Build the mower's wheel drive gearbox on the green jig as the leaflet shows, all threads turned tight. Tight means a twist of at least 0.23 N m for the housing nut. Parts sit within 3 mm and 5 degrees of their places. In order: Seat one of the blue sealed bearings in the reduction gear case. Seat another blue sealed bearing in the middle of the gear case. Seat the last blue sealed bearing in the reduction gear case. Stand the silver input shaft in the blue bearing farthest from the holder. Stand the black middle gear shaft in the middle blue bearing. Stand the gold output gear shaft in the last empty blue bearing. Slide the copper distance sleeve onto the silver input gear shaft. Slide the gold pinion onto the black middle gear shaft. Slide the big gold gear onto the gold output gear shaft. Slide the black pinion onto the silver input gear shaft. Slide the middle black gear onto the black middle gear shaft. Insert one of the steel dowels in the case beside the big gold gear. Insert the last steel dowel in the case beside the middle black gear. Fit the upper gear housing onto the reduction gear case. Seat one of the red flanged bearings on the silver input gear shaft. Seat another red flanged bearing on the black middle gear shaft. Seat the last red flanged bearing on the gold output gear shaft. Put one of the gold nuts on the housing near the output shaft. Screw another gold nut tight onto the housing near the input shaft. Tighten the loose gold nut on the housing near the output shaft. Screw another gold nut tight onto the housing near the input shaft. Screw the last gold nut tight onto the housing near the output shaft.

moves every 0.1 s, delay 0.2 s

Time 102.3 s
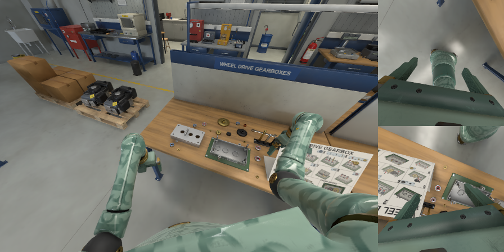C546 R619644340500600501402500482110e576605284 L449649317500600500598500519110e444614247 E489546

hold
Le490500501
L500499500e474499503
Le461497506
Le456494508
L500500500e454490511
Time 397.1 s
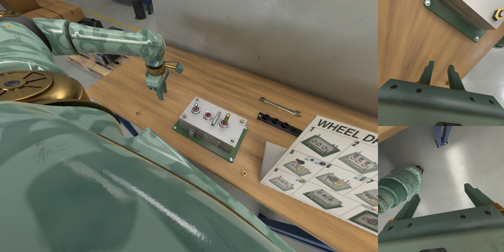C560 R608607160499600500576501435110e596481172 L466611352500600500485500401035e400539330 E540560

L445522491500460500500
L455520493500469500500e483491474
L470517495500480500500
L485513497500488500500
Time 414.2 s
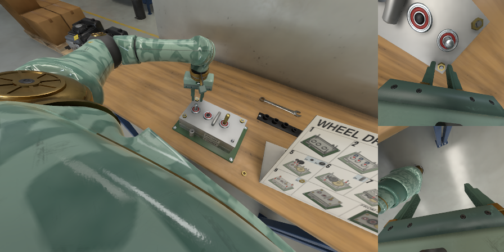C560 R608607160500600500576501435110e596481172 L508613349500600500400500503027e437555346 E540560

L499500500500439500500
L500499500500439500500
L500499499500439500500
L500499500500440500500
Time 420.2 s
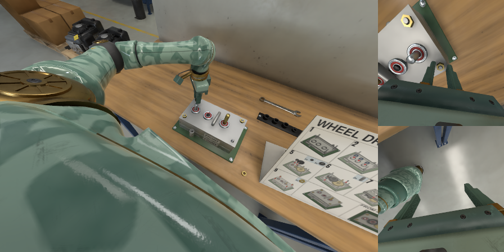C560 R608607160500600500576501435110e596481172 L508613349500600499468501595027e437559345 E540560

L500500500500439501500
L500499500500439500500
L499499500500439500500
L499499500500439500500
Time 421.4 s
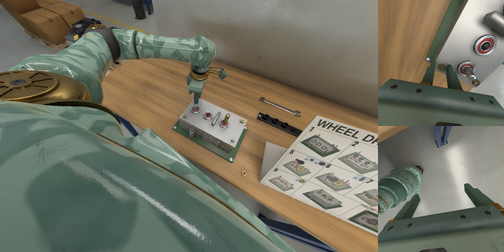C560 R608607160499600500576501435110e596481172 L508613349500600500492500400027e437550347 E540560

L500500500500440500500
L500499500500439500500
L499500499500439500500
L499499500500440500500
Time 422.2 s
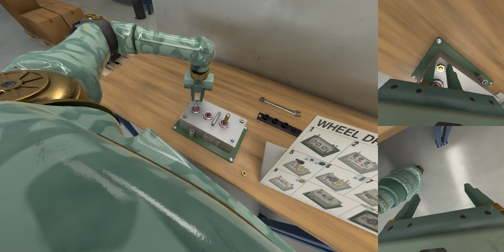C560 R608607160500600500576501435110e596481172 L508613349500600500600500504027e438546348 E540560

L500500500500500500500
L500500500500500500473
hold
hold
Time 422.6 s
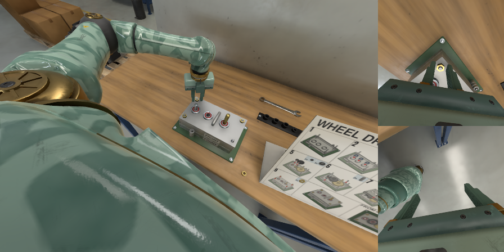C560 R608607160500600500576501435110e596481172 L508613349500600499600500509027e438546348 E540560

hold
L501499500500504500500
L501499500500524500500
L501499500500547499500
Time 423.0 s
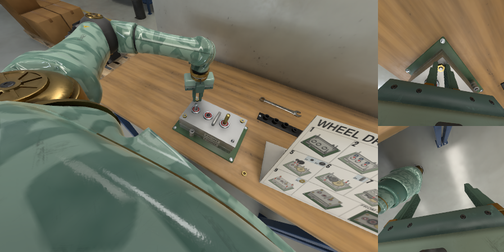C560 R608607160500600500576501435110e596481172 L508613349500600499600500509016e438546348 E540560

L501499500500559499500
L500499500500561500500
L500499500500561500500
L500499500500561500500
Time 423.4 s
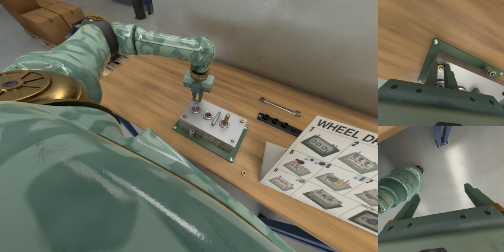C560 R608607160499600500576501435110e596481172 L508613349500600500590500456016e438547348 E540560

L500499500500561500500
L500499500500560500500
L500499501499561500500
L500499501499561500500
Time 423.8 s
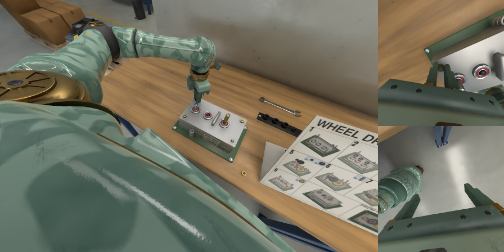C560 R608607160499600500576501435110e596481172 L508613349500600500523500403016e437550347 E540560

L500499501500561499500
L500499502500560499500
L500499502500561499500
L500499502500561499500
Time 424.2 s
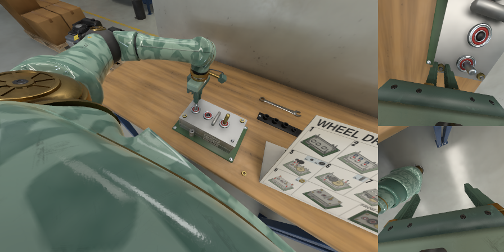C560 R608607160500600500576501435110e596481172 L508613349500600499440499420016e437553347 E540560

L500499502501561499500
L501499502501561499500
L501499503501561499500
L501499503500557499500
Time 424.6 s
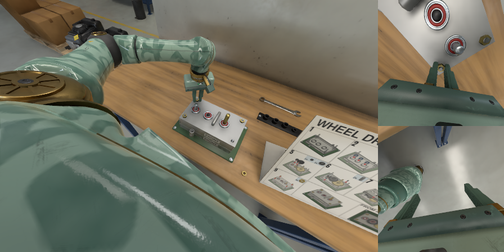C560 R608607160500600500576501435110e596481172 L508613349500600499400500494016e437555346 E540560

L501499502501537499500
L501500502501516500500
hold
hold
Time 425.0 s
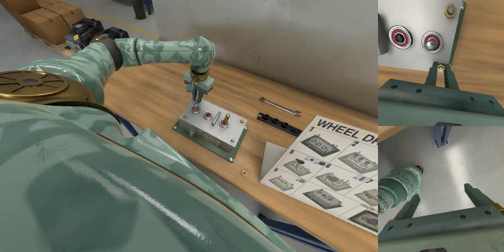C560 R608607160500600500576501435110e596481172 L508613349500600499422500562017e437558346 E540560

L501500501500501499510
hold
hold
hold
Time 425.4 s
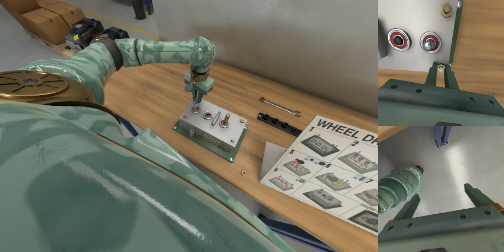C560 R608607160500600500576501435110e596481172 L508613349500600499424500564027e437558346 E540560

hold
hold
L499492500
L500483498500499500500
L502472491501493500500
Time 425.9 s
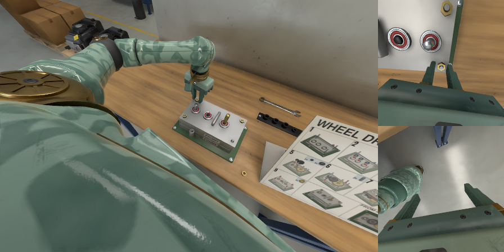C560 R608607160499600500576501435110e596481172 L508613349500600499424501565027e437558345 E540560

L505465480501485501500
L511465461500475500500
L515471445500467500508
L518480435500460500500
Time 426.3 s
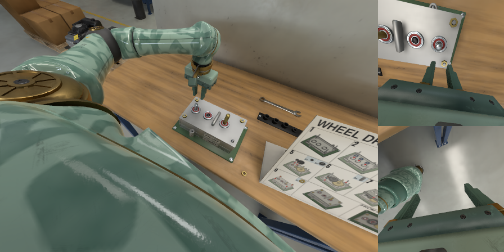C560 R608607160500600500576501435110e596481172 L510601343500600500415500553027e438552347 E540560

L521488432499456500500
L526496433499454500500
L531503435499452500500
L536510439499451499500
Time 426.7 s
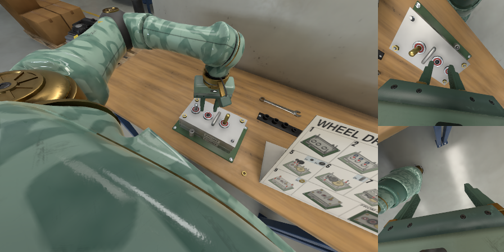C560 R608607160500600500576501435110e596481172 L518594317500600500400501498035e451544350 E540560

L540517442499451499500
L544523447499452499500e570502473
L545529451499454499500e565510467
L544536456499457499500e556517464
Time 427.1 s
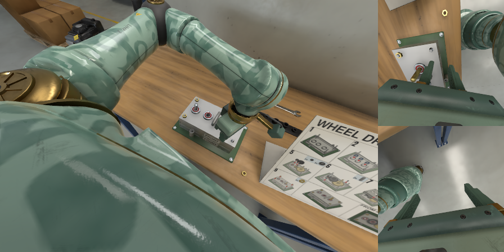C560 R608607160500600500576501435110e596481172 L533599293500600501424500434035e480538345 E540560

L540542460499460499500e546523463
L531544469500467499500e532527469
L521542479500475499500e519529476
L511533489499484498500
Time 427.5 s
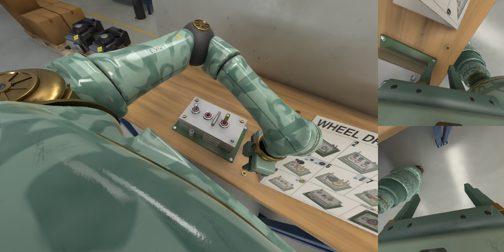C560 R608607160500600500576501435110e596481172 L550615276499600501475500403035e504543331 E540560

L504522496499490498500
L501511499
L501504499
L500501499500500500500
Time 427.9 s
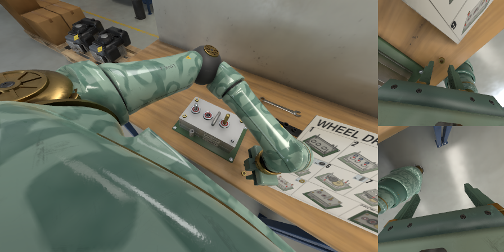C560 R608607160500600500576501435110e596481172 L554627272500600500496500400035e509553324 E540560

hold
hold
L500503500500498500500
L500508499500494500500
L500514499500491500500
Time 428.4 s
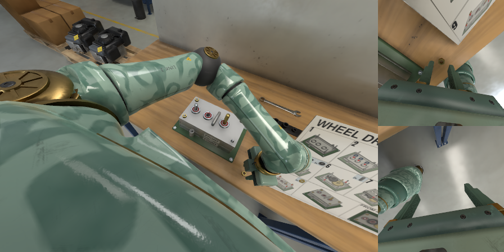C560 R608607160499600500576501435110e596481172 L554628272500600500496500400035e509554323 E540560

L500517499499489500500
L500516500
L499512500500497499500
hold
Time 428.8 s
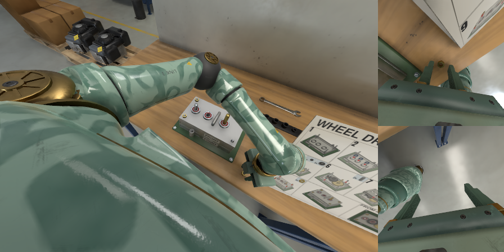C560 R608607160499600500576501435110e596481172 L554633271499600500508500400035e509557322 E540560

hold
hold
L500500500500500500465
hold
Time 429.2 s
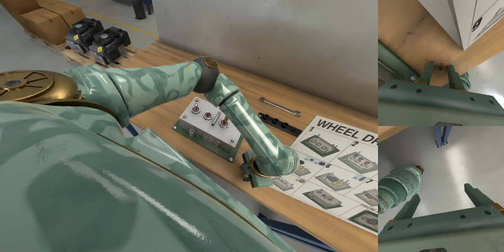C560 R608607160500600500576501435110e596481172 L554636271500600500510500401035e508559322 E540560

hold
hold
hold
hold
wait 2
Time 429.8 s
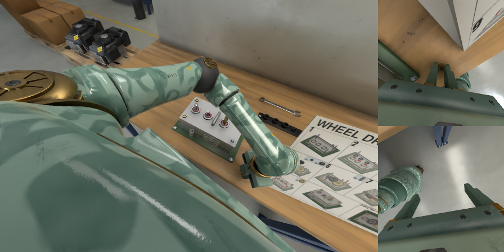C560 R608607160499600500576501435110e596481172 L554636271500600500510500401016e508559322 E540560

L500493500
L500485500500499500500
L499473502500494500500
L497463504500488500500
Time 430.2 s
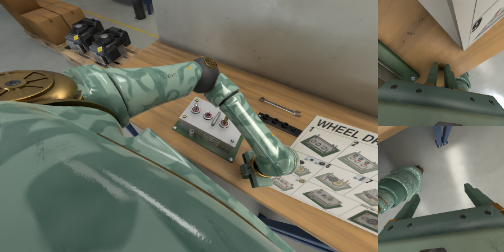C560 R608607160499600500576501435110e596481172 L554634271500600500510500401016e508557322 E540560

L493453512500481500500
L488449522500475501500
L481456535500472501500
L476468544500472500500
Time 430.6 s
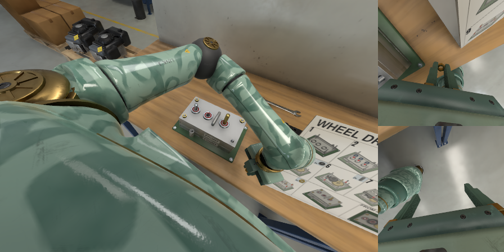C560 R608607160499600500576501435110e596481172 L553621274501600500526500404016e508547326 E540560

L475480545500477500500e460481528
L479488540500482501500e463490523
L486497527501489501500
L492503516501494501500
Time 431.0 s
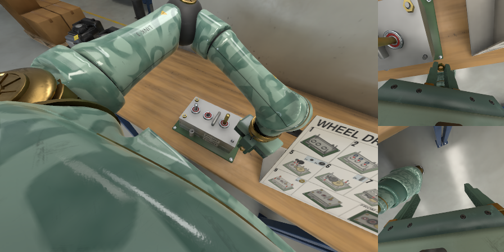C560 R608607160499600500576501435110e596481172 L544605291501600500562499422016e491532340 E540560

L496504506
L498502502500499500500
hold
hold
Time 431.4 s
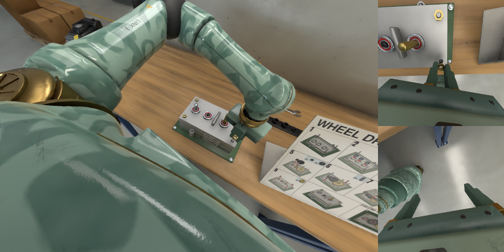C560 R608607160499600500576501435110e596481172 L541606297500600500568500427016e488532342 E540560

L500504500
L501508500
L501509499499500500500
L501508499
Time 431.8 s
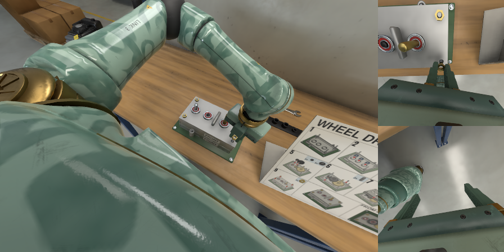C560 R608607160500600500576501435110e596481172 L541607297500600500569500427016e488534342 E540560

L500508500
L499507500
L500504500
hold
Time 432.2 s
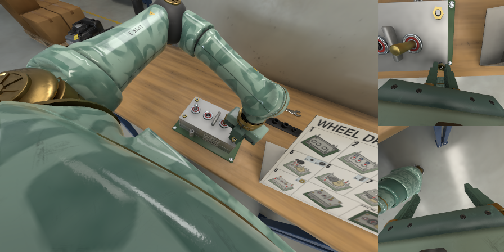C560 R608607160499600500576501435110e596481172 L541610297500600499569499427016e488536342 E540560

L500500500
hold
hold
L500501500
L500503500
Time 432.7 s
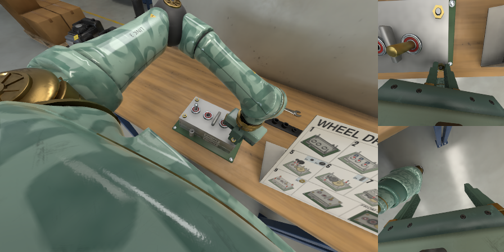C560 R608607160500600500576501435110e596481172 L541611297500600499569499427016e488537342 E540560

hold
hold
L501501500500522500500
L501501500500546500500
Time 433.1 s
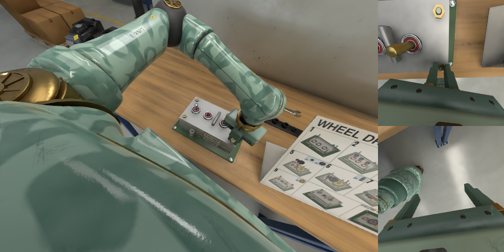C560 R608607160500600500576501435110e596481172 L541612297500600500568499427016e488537342 E540560

L501501500500557500500
L501501500500558500500
L501501500500558500500
L501501500500558500500e497517500
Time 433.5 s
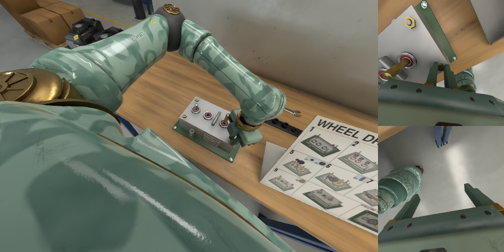C560 R608607160500600500576501435110e596481172 L541612297500600499514499401016e487540342 E540560

L501501500500558500500
L501501501500558499500
L501501501500558499500
L501501501501559499500
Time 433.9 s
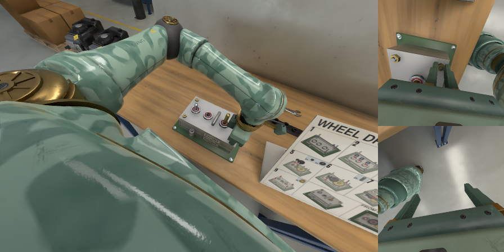C560 R608606160500600500576501435110e596481172 L541612297500600499437499423016e486546342 E540560

L502501501501558499500
L502501501500558500500e497517497
L502501501500558499500
L502501501500559499500
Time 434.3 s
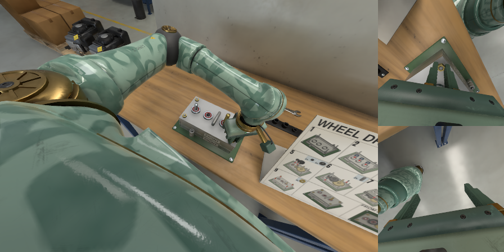C560 R608606160500600500576501435110e596481172 L540612297500600499400500494016e485550342 E540560

L503501501500558499500
L503501501500558499500
L503501501500558499500
L503501501500558499500e497517495
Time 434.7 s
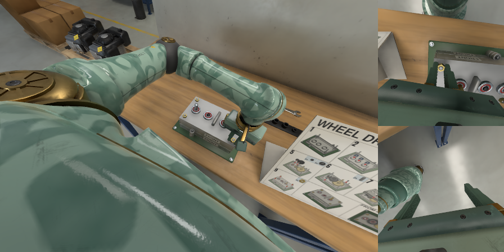C560 R608607160500600500576501435110e597481172 L540613297499600499428500570016e484556341 E540560

L503501501500558499500
L504500501500559499500
L504500501500558498500
L504500500500558498500e498518494
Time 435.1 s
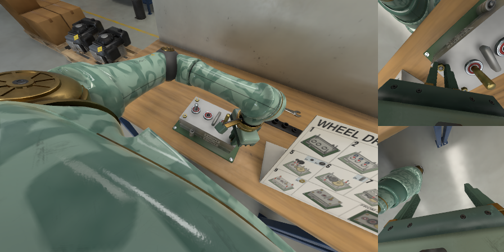C560 R608607160500600500576501435110e597481172 L540613297499600499503501600016e483562339 E540560

L504500500500558499500e498519493
L504500500500555499500
L504500500500535498500
L504500500500514498500
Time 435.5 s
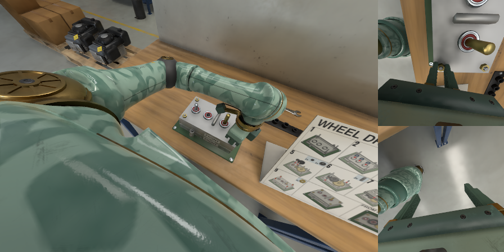C560 R608606160500600500576501435110e596481172 L540612297499600500576501565016e482568337 E540560

hold
hold
L503500500500500499511
hold
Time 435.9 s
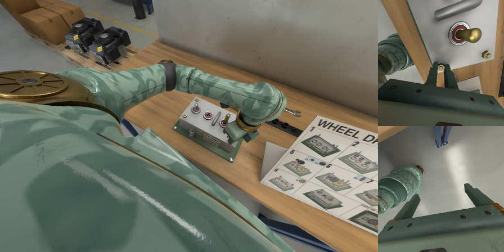C560 R608606160500600500576501435110e597481172 L540613297499600500588501548016e482570336 E540560

hold
hold
L499499499500496499500
L500500500500476500500
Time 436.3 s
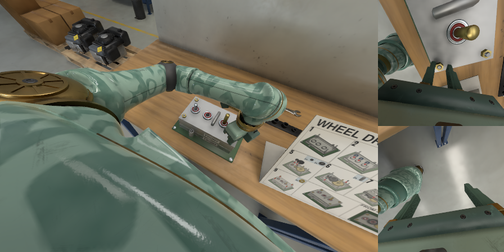C560 R608607160499600500576501435110e596481172 L541613297500600500588500548027e481570336 E540560

L500500500500454500500
L500500500500442500500e501487506
L499499499500440500500
L499500500499440500500
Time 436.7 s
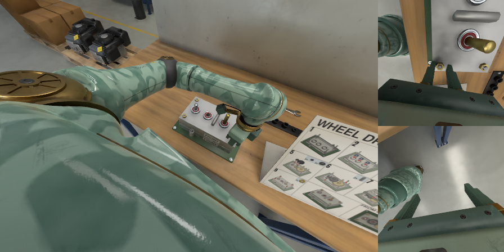C560 R608607160499600500576501435110e596481172 L541613297500600500559500581027e482567337 E540560

L500499500500439500500
L500500500500439500500e501488504
L499500500500439500500
L499500500499439500500
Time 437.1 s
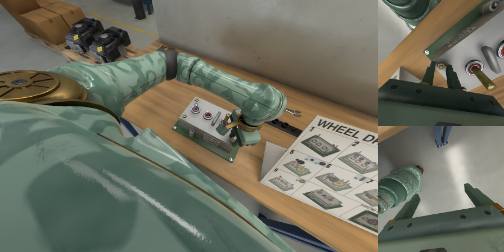C560 R608607160500600500576501435110e596481172 L541613297500600500477500597027e483561339 E540560

L499499500500439500500
L500499500500440500500e502488503
L500500499500439500500
L499500500500440500500
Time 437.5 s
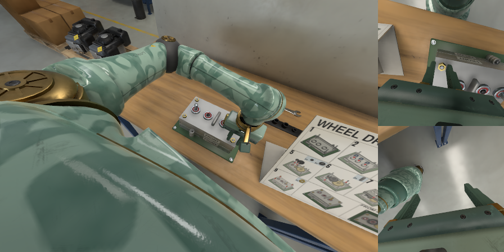C560 R608607160500600500576501435110e596481172 L541613297500600500410500544027e484556341 E540560

L499500500500440500500
L499499500500439500500
L500499500500439500500e502489501
L500499500500440500500
